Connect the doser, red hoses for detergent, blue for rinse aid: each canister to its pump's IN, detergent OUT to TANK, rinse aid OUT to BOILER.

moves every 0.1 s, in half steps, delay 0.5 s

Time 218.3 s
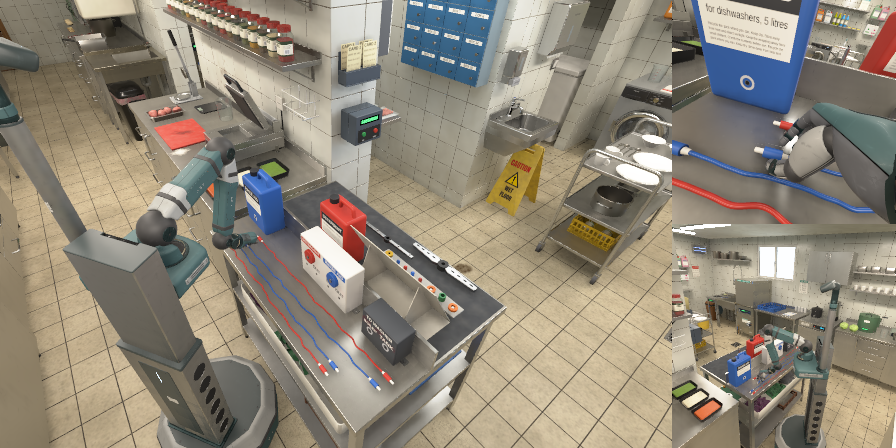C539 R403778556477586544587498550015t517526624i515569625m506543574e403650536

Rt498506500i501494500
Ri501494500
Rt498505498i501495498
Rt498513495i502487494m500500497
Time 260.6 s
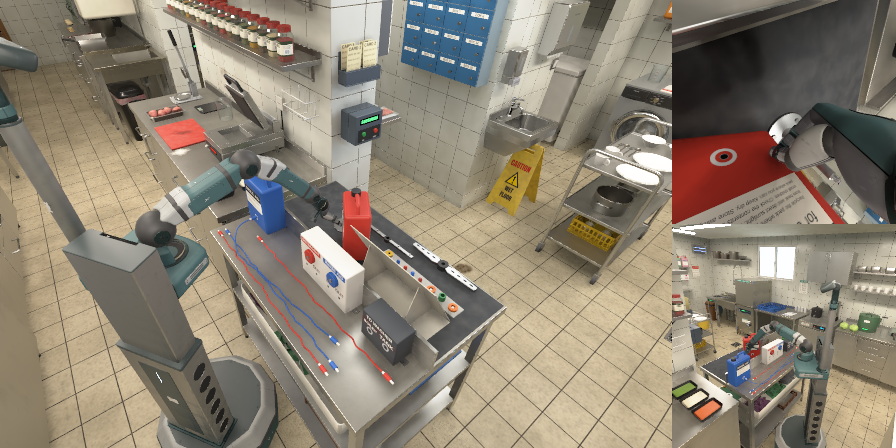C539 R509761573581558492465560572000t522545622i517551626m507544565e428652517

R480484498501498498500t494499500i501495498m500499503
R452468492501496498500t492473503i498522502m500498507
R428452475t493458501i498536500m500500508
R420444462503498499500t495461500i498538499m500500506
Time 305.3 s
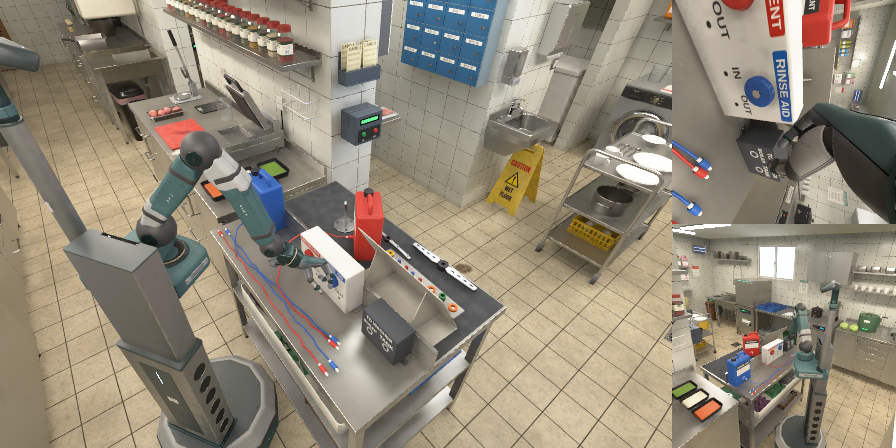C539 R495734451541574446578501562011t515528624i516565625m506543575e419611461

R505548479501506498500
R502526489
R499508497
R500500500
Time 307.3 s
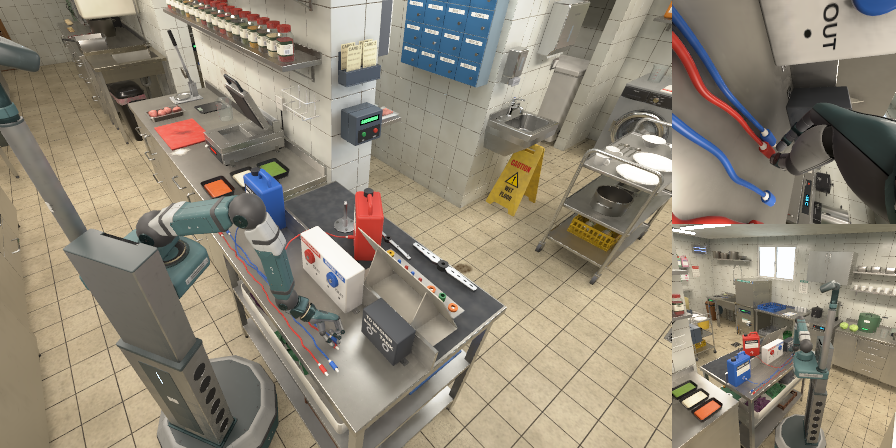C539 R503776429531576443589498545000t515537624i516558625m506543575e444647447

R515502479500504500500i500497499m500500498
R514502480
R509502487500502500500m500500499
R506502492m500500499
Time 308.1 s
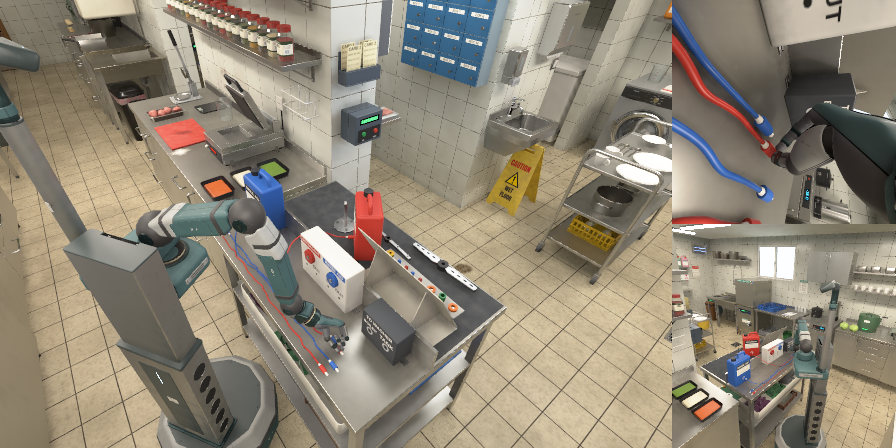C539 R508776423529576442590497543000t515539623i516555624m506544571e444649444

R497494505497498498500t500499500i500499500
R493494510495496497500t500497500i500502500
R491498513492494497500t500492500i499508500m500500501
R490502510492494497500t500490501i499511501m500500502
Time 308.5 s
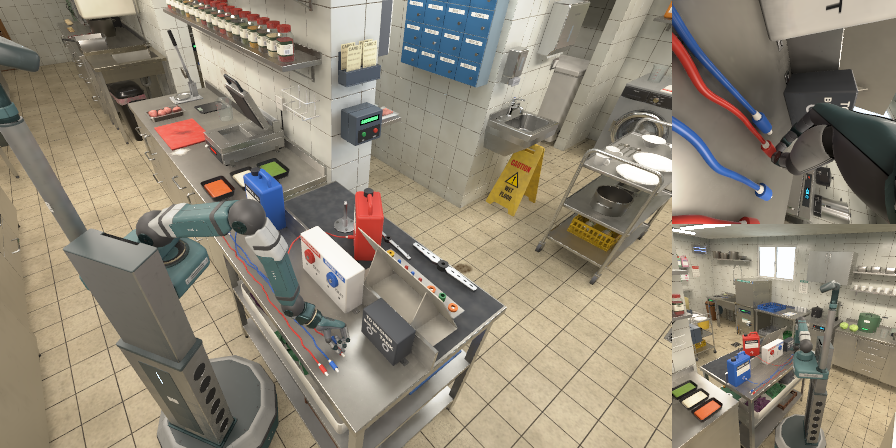C539 R508776422529576442591497542000t515539623i516554624m506544570e444650444

R493508507494496498500t500491501
R498512503i499506501m500500502
R499514502t500497500m500500502
R502514501
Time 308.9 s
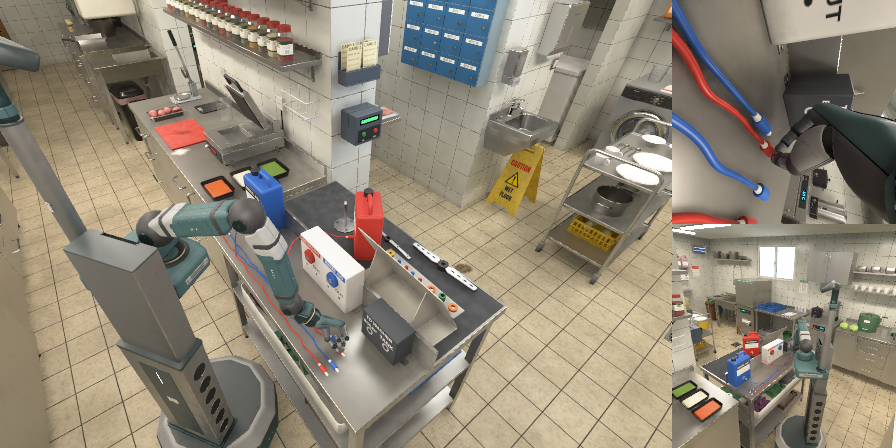C539 R507775423532574441590497544000t515538623i516555624m506544570e443649444

R500512500t500499500i500501500m500500502
R500508500500500500500
hold
hold
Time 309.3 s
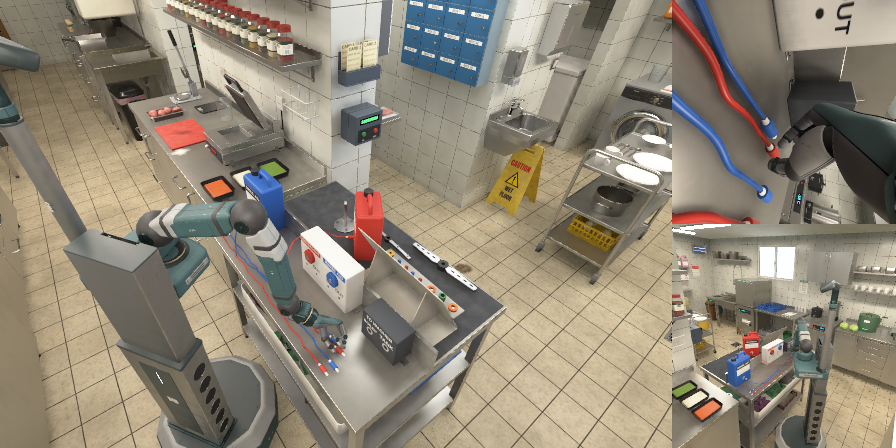C539 R506777424534572440588498547011t515529624i515565625m506544572e444651445

Rt501504500i500496500
hold
Ri500495500
Rt501504500i500495500
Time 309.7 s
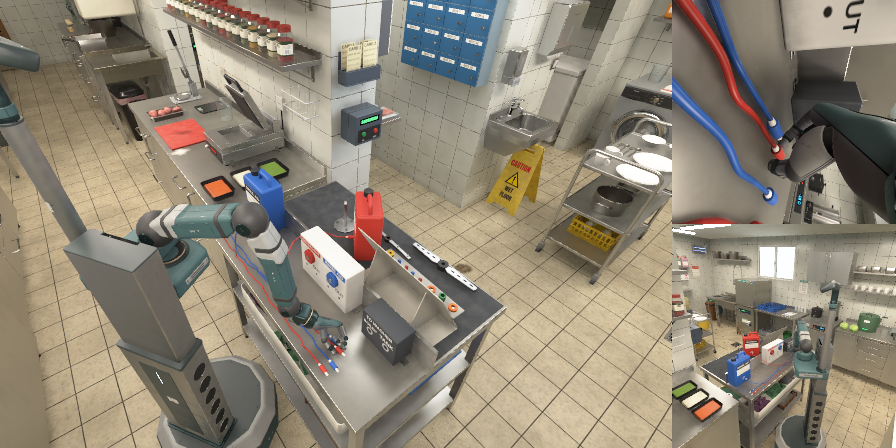C539 R506779424534572439588498547012t514528624i515566625m507544574e445653445

Ri500495500
Rt501504500i500499500
Rt501506498i501492497m500500499
Rt502514495i503484494m500500497
Rt503517494i504481493
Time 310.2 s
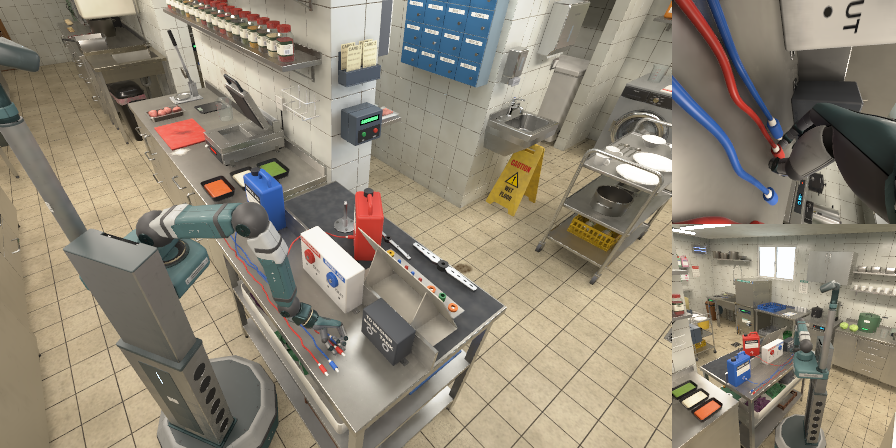C539 R506779424534572439588498547008t514531624i515563625m507544574e445653445

Rt502510497i502489496m500500497
Rt502511496i502487495m500500497
R499502502500500500500t502514495i502485494m500500497
Rt502516495i502483494m500500497
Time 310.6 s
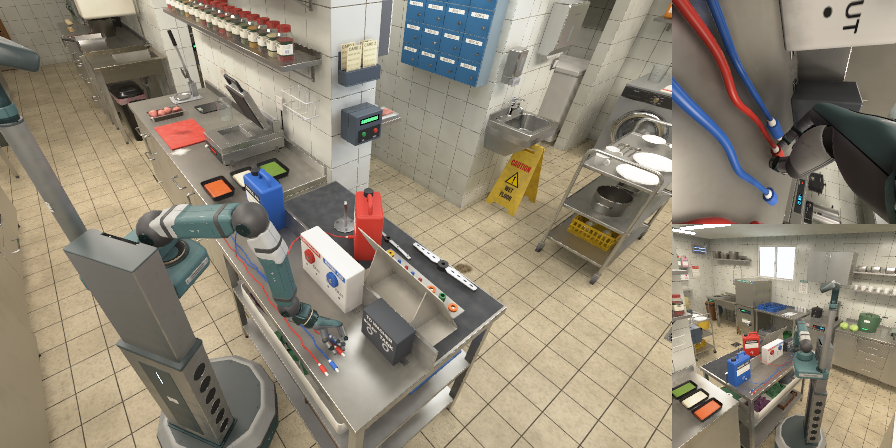C539 R506779424534572440588498547005t514532624i515561626m507544574e445653445

Rt502518494i503481493m500500497
Rt502519493i503480492m500500497
R499484502t502511497i502488496m500500497
R497456505499498502500m500500497
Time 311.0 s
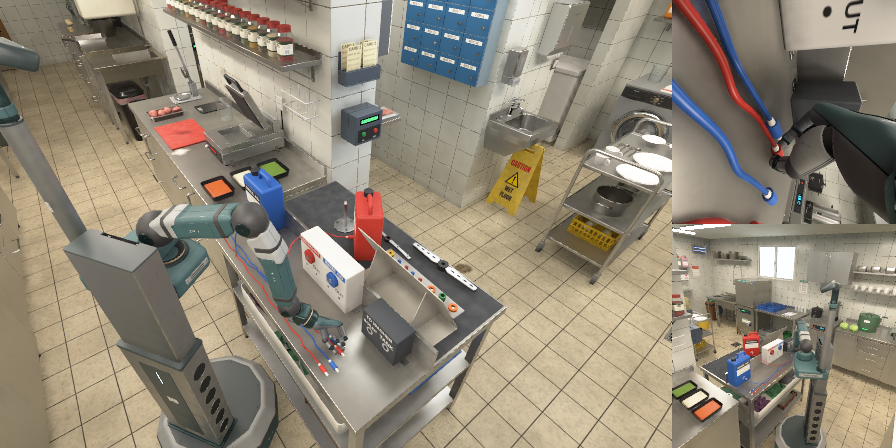C539 R506779424534572440588497547003t515533624i516559625m507544571e445653445

R489434516492492504500t501509497i500489496m500500497
R477428533484482509500t501508498i501492497
R468434546480476511500t501509498i501491497m500501498
R465444551478472511500t501511497i502489496
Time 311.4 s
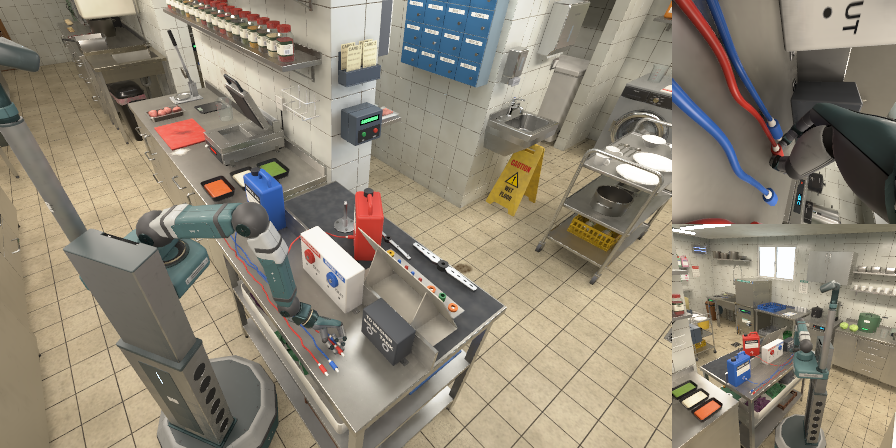C539 R506778424534572439588497547003t515534623i517559625m507544567e445653445

R464456553478472511500t501514496i502486495
R464464553478470511500t502516495i503484494
R462472556478470511500t502518494i503482493
R460482558479470510500t502515495i503484494
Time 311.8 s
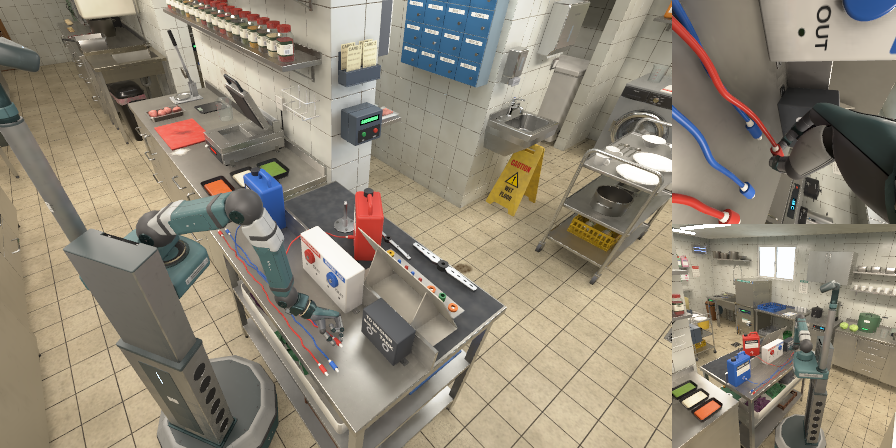C539 R504767428536570438585503552004t515533624i516559625m507544564e441641448

R461492560480470508500t501508498i502491497
R461500560480468508500t500507498i501492497
R459504559480468508500
R459504559481468506500
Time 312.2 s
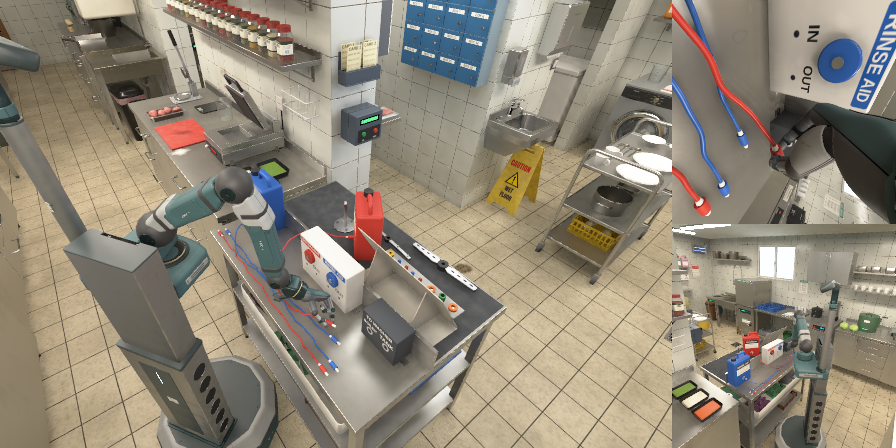C539 R497757439544563436572519567004t515533624i516559625m507545563e435630455

R459504559481468506500t501508498
R459506559481468506500
R462506559482468505500
R462506559482466505500
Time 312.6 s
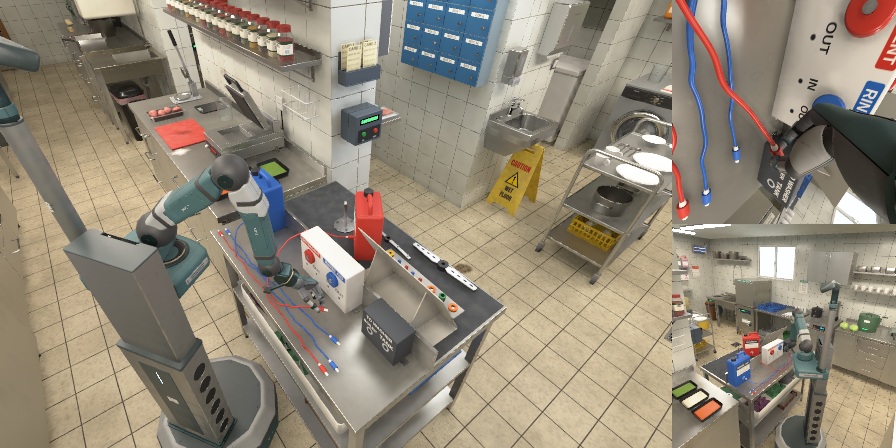C539 R489754451554556438554534577004t515533624i516559625m507545562e433625462

R462504556482466505500
R463504554483466503500
R462506556483466503500
R463510557483466503500
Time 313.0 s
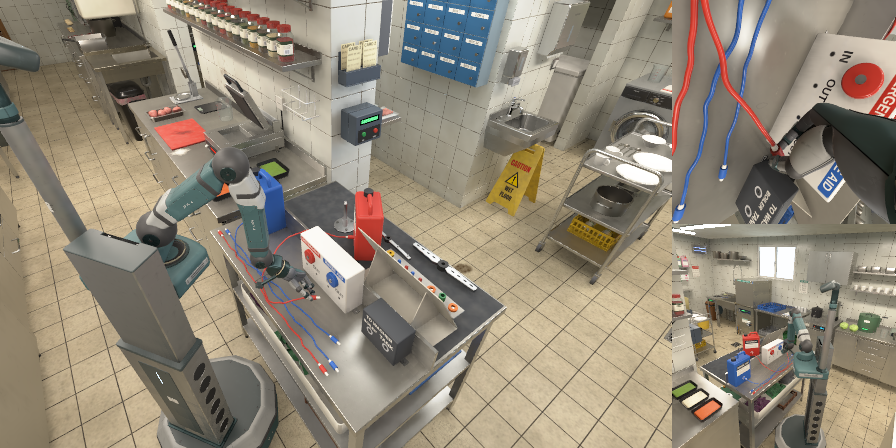C539 R481755463566551444533547582004t515533624i516559625m507545562e432624469

R464514560484466501500
R463520564486464500500
R465524566487464501500t500509497i501491497
R466526567487466501500t500508498
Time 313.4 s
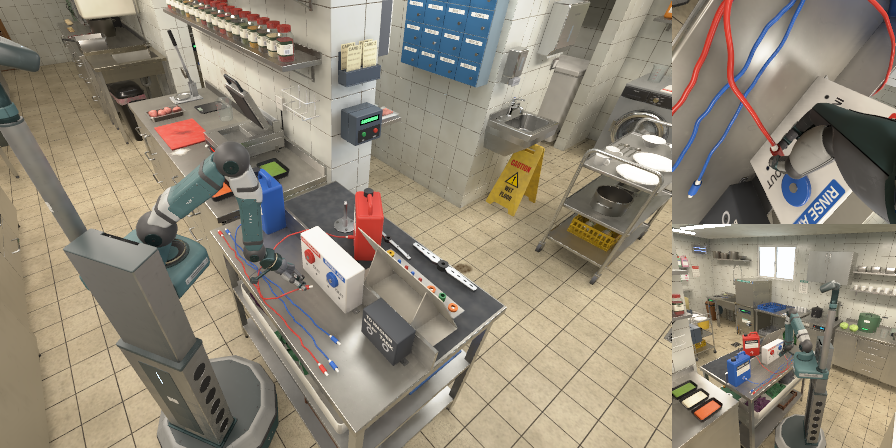C539 R474756475577546455512558580004t515533624i516559625m507545562e430624477

R475526565490470500500
R485526560493474500500
R501522552494482501500
R513516541497490501500
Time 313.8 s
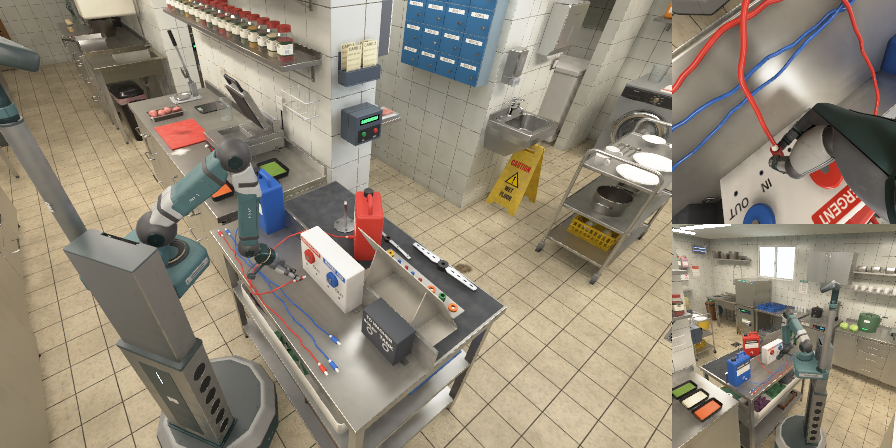C539 R467758488586542471492567573004t515533624i516559625m507545562e430626486

R516508526
R508504513500498500500
hold
hold
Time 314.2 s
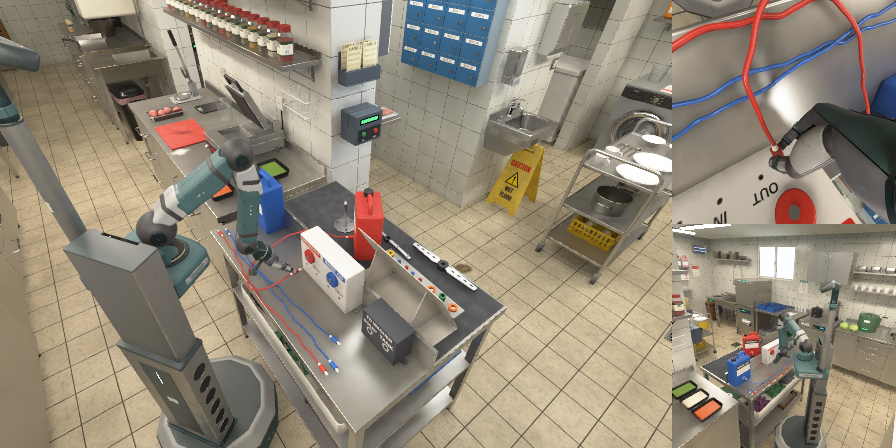C539 R462764502590541487476573564004t515533624i516559625m507545562e430631496

hold
hold
hold
R505500503500504507500
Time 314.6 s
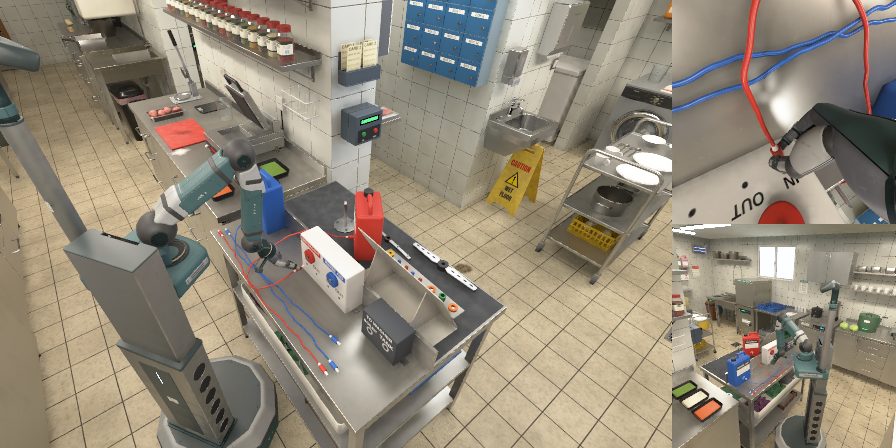C539 R464766507591541491473573562004t515533624i516559625m507545562e430633499

R510500507498506513500
R510500510497506515500
R509500508498504513500
hold
R502500501501502503500
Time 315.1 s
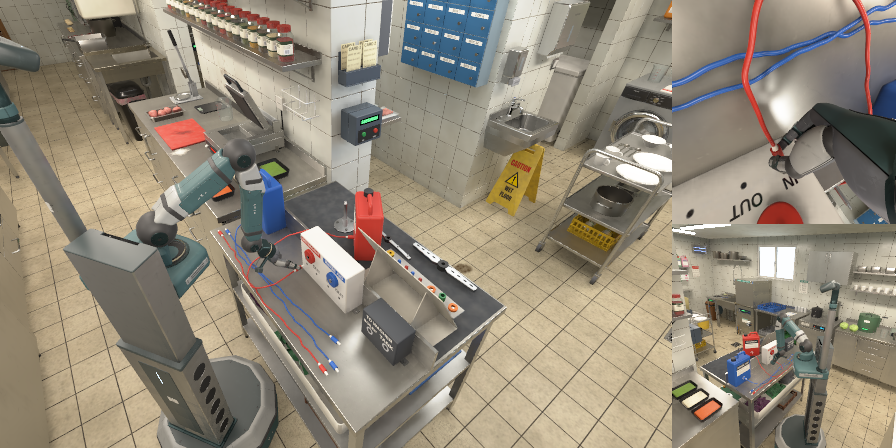C539 R464766508591541491473573562004t515533624i516559625m507545562e430633499

Rt499508497i501492498
hold
hold
hold
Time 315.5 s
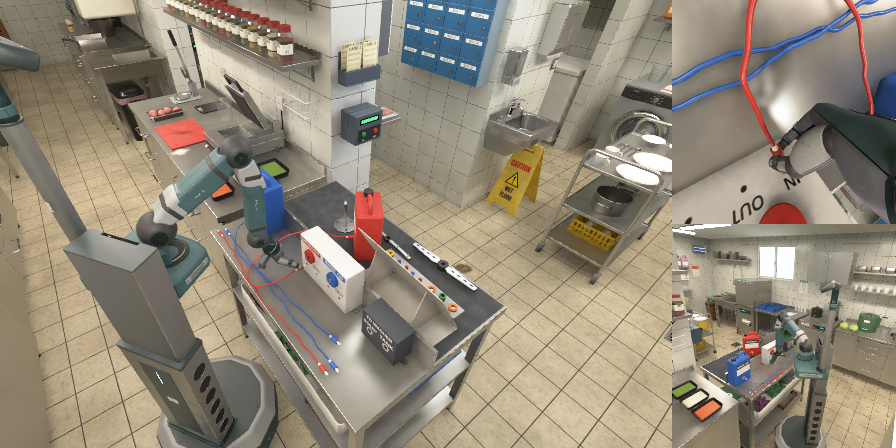C539 R466767509586549487469572562004t515533624i516559625m507545562e428630498

R502498504
R504498505501502503500
R505500506
R508500506
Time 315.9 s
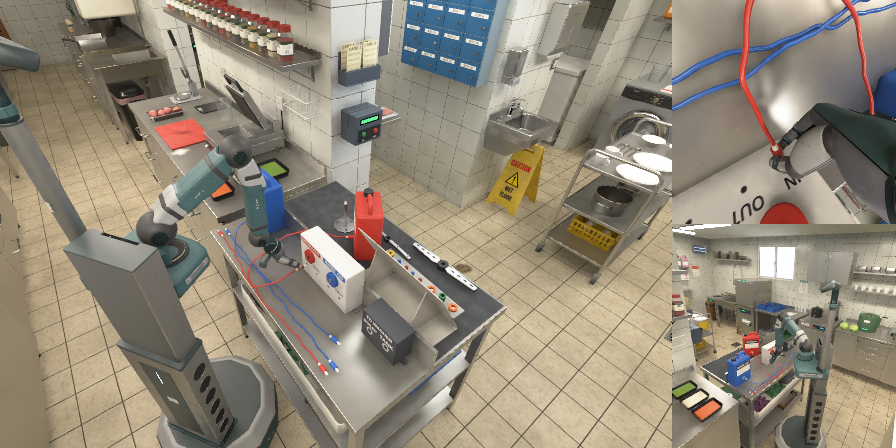C539 R466767509586550487468571563004t514533624i516560625m507545562e428630498

R508500506
R508500506
R509500508t501508498i502490497
R512500511t500511497i502488496
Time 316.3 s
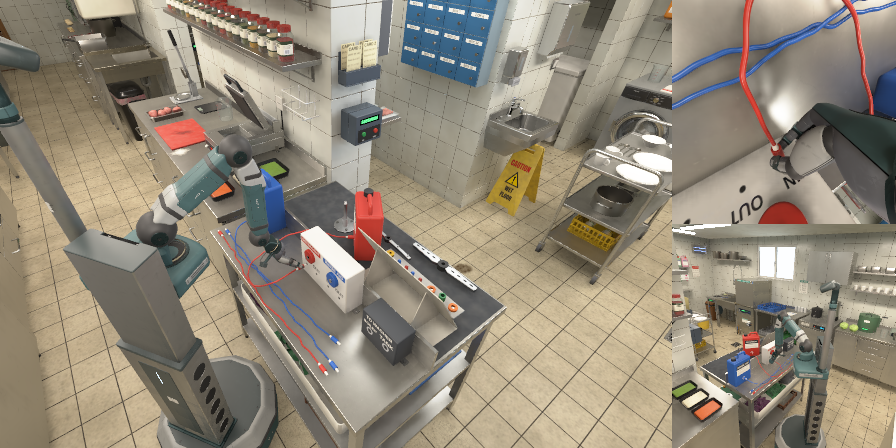C539 R467766510585551486468571563004t514534623i516560625m507545562e427630498

R512500508t501513496i503486495
R512498508t500515495i502484494
R513498506t500517494i503482493
R513498506t500519493i503481492
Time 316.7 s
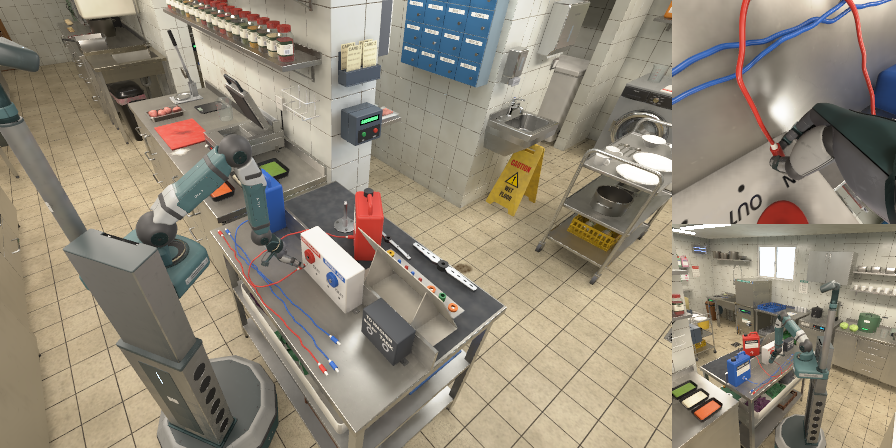C539 R468767511585551486468571563004t515533623i516560625m507545562e427630499

R511500505
hold
R505500503
R503502502
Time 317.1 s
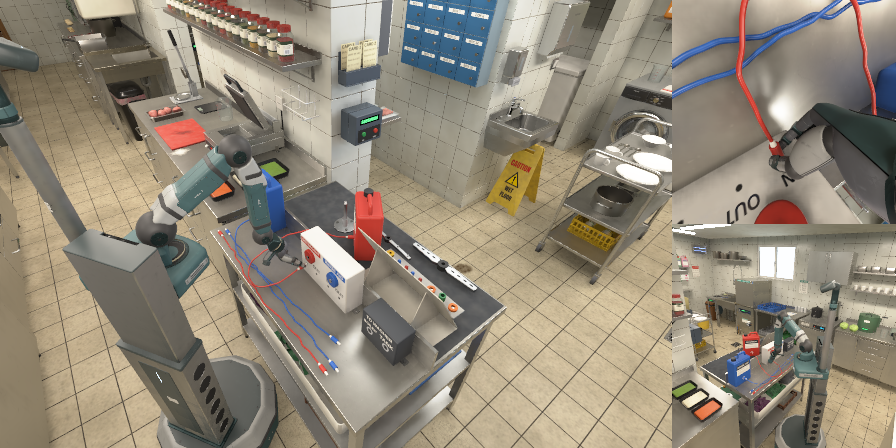C539 R469767512585551486468570563003t516534623i517559625m507545562e427630499

hold
hold
R502500501
hold
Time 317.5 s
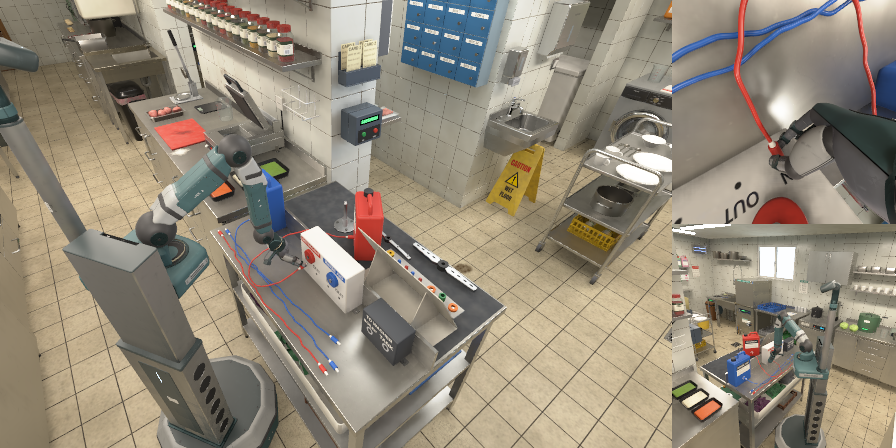C539 R470766512585551486468570563003t516534623i519558625m507545562e427630499

hold
hold
R500500500t502519493
hold
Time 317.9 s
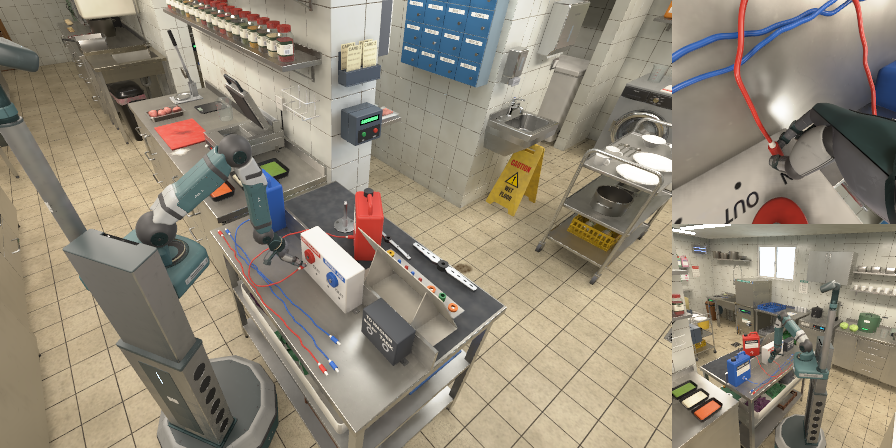C539 R470766512585551486468570563003t516534623i520558625m507545562e427630499

hold
hold
hold
Rt501509497i499491497
Rt500499500i500501500
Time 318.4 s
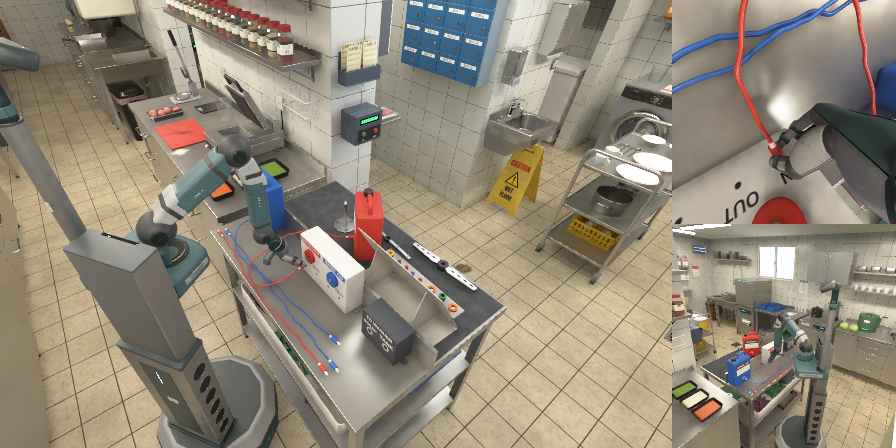C539 R469766512585551486468570563003t515534623i520558625m507545562e427629499

Rt500498500i500502500
Rt500496500i501504500
hold
Rt500498500
R497502498498494496500i498502500m500499504
R495504494494484488500t500499501i497502500m500498507
R491504489490478483500i497502500m500498508
R489504488488476482500i498501500m500499507
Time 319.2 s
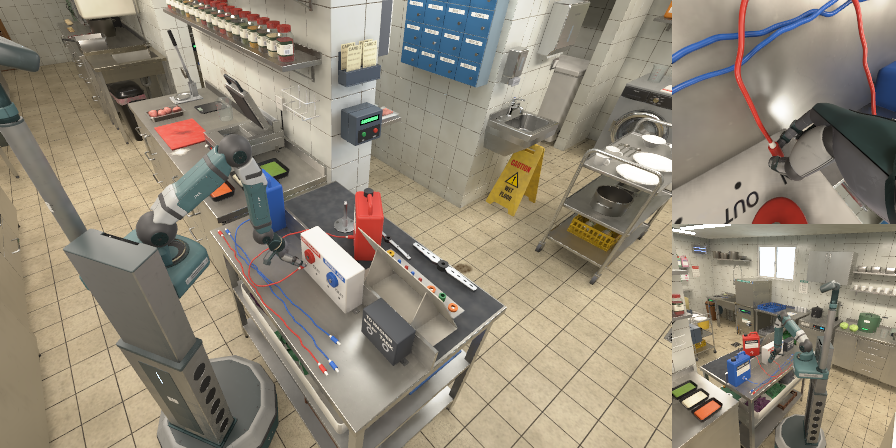C539 R470766512585551486468570563007t515531623i519561625m507545562e427629499

R487504487488476482500i498501500m499500505
R487504487488476482500m500500502
R487504487488478482500m500501502
R489502488488480482500
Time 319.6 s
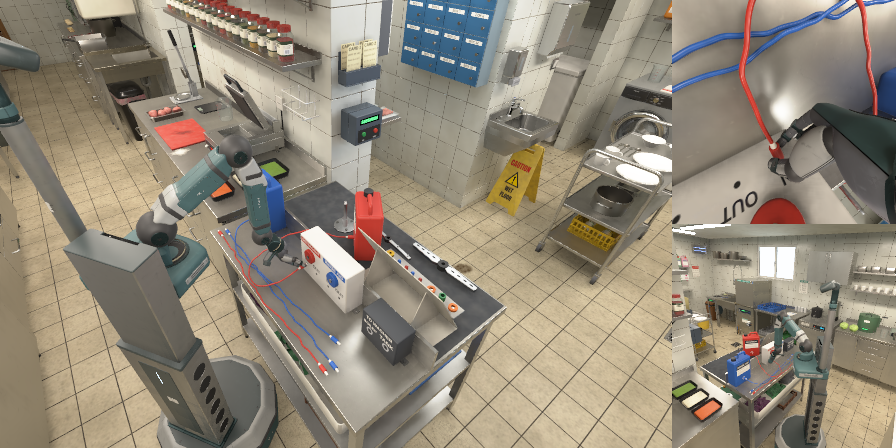C539 R469766512587548489467573560010t515529624i518564625m507544566e428630499

R492502490490486486500
hold
hold
R498500499500500500500t500501500i500499500
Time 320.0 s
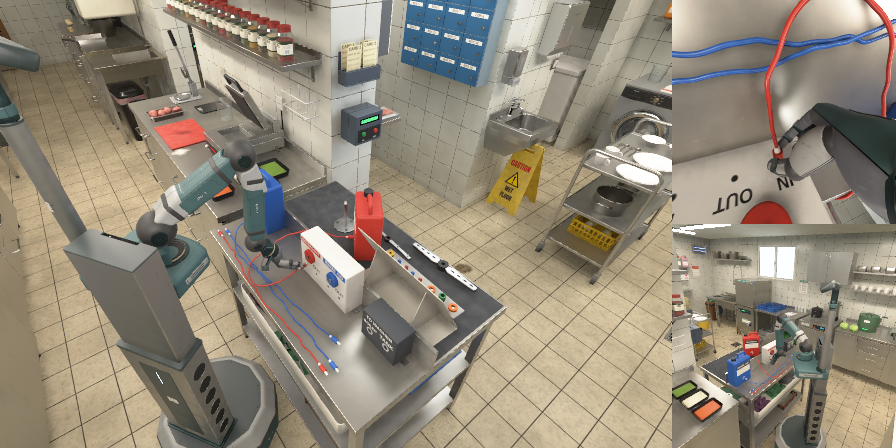C539 R467767509593536502468582548011t515528624i515565625m506543573e430634500

Rt500505500i500495500
R497498498
Rt500505500i500495500
Rt500505500i501495500
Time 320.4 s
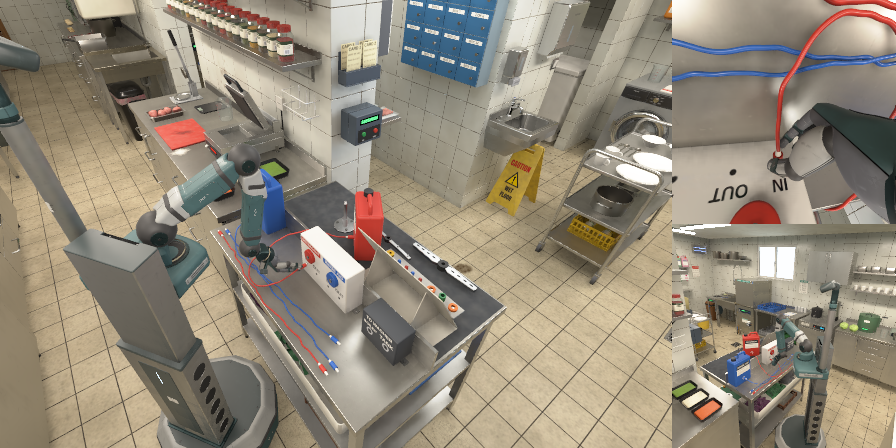C539 R465767508596527510471587539011t515528624i515566625m507544574e432638500

Rt500504500i501495500
Rt500505500i501494500
Rt500505500i500500499
Rt501507497i501493497m500500499
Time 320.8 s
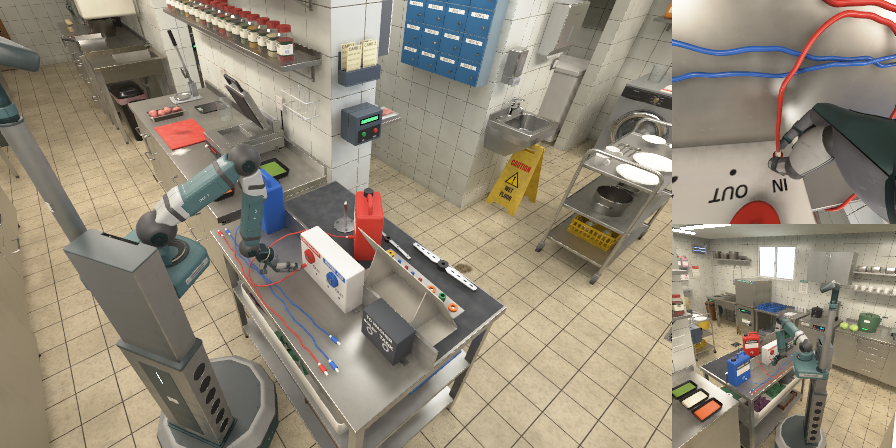C539 R465767508596527510471587539006t515532624i515562626m507544574e432638500

Rt500506497i501493497m500500497
Rt500507497i501491498
Rt500508498i501490498m500500497
R501498503t501509497m500500497
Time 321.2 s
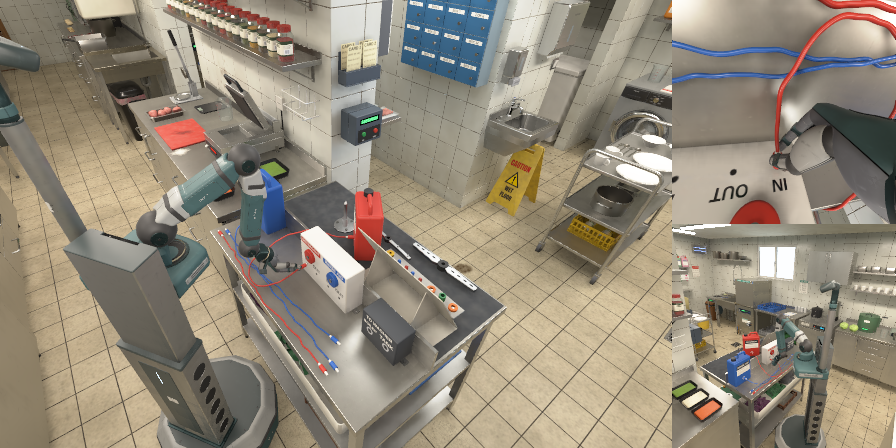C539 R465767508596527510471587539000t515536625i516558626m507544574e432638500

R505496506t501511497i502489497m500500497
R509496508t501512496i502489496m500500497
R513498509t500513496i502488495m500500497
R516498511501500498500t500514496i502487495m500500497
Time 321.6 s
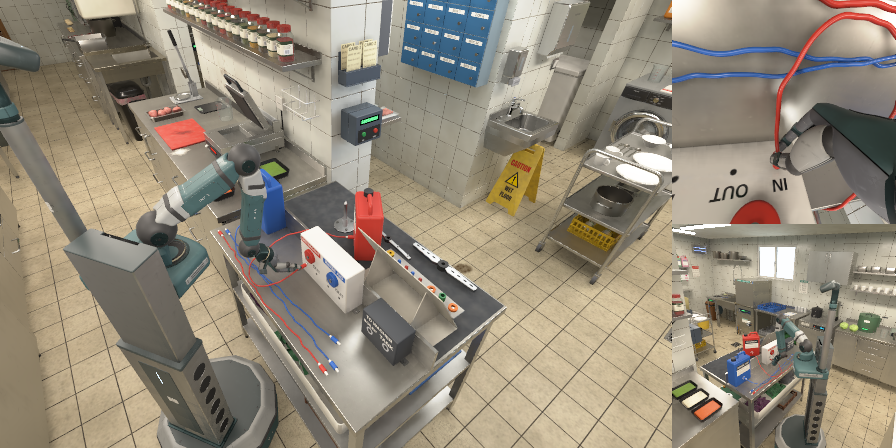C539 R465767508596527510471587539000t515537624i516557625m507544572e432638500

R520498514t500515495i502486495
R521498515t501516494i503485494
R525498517501500498500t501517494i503484494
R526496518i502483493
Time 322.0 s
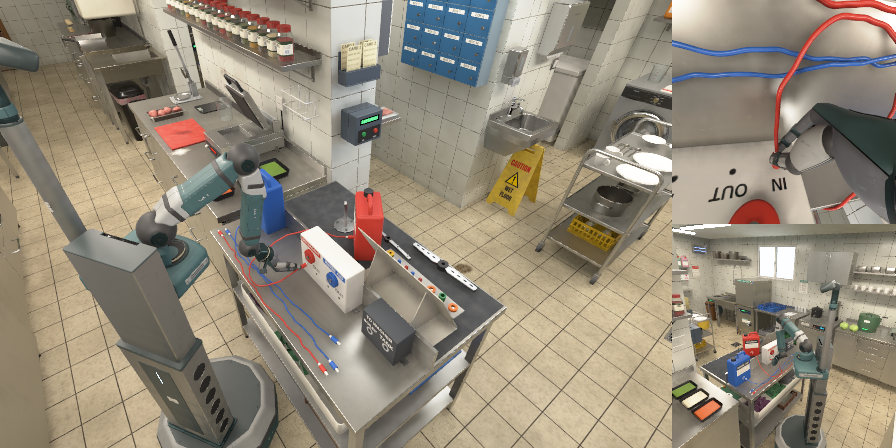C539 R465766508596528510471587539000t516537624i516555626m507544568e432637500

R526496518t499519493i501482492
Ri502481492
Rt501521492i504480492
Rt501521491i504479491m500501499
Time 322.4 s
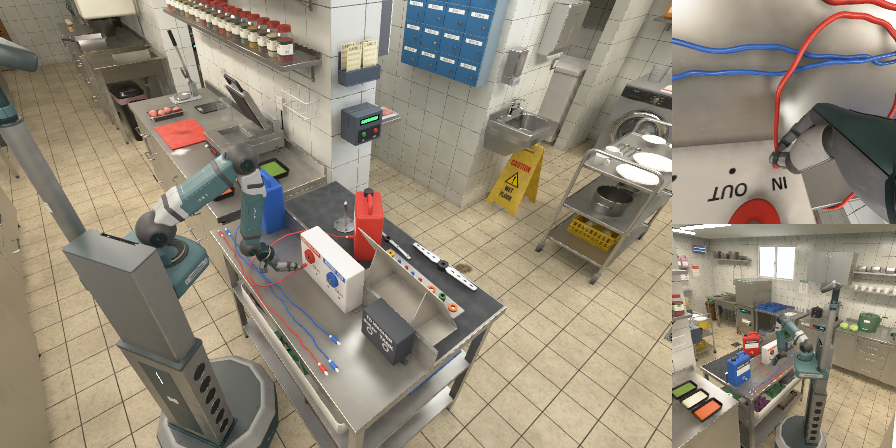C539 R465766508595528509470587539000t517538624i517555626m507544566e432637500

Rt501522491i504478490
Rt501523490i504477489
R521498512t501524490m500500499
R514498507t501525489i504476488
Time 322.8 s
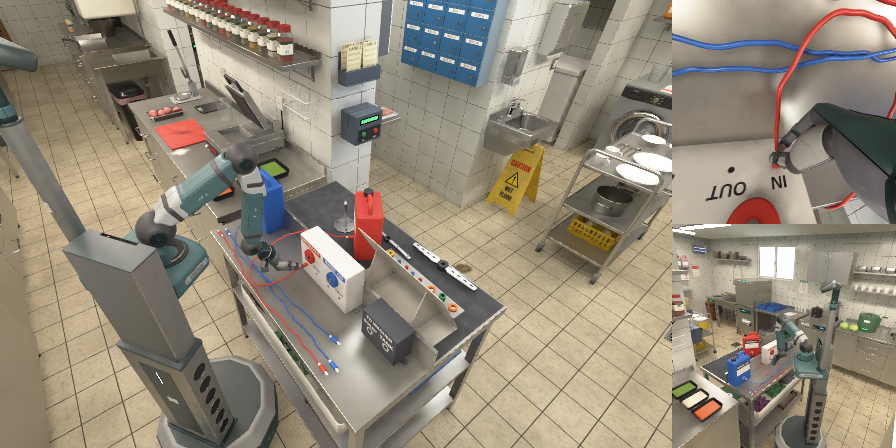C539 R466766509595529509470587539000t517538624i516555625m507544565e431636500

R507500500
R499500497
R495500494
R493500493
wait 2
R498498499
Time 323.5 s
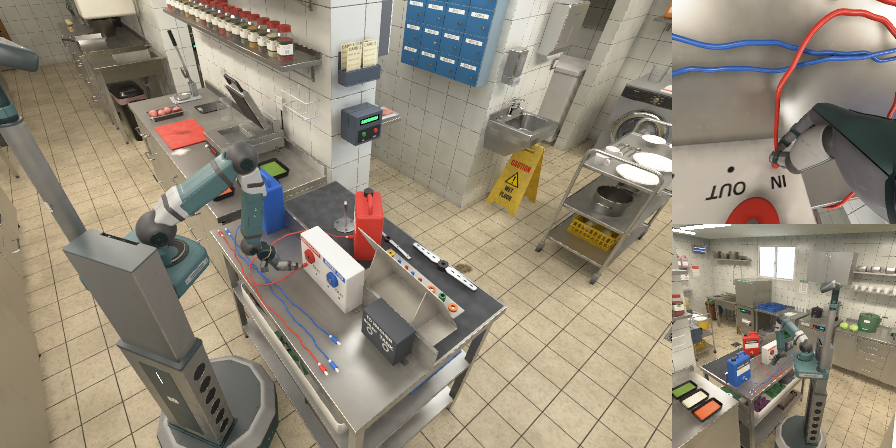C539 R466766509595528509470587539000t517538624i516555625m507545564e432637500

hold
hold
hold
R500500500
hold
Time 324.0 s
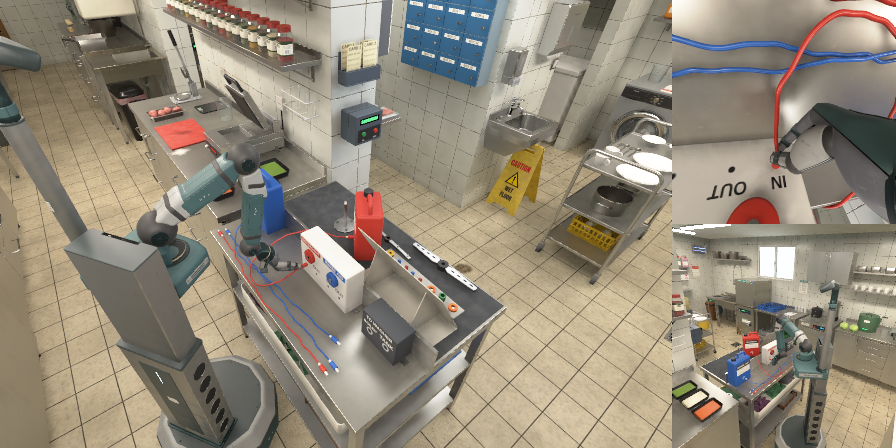C539 R466766509596527510471587540000t516538624i516555625m507545564e432637500

hold
hold
hold
Rt502522490i504478490
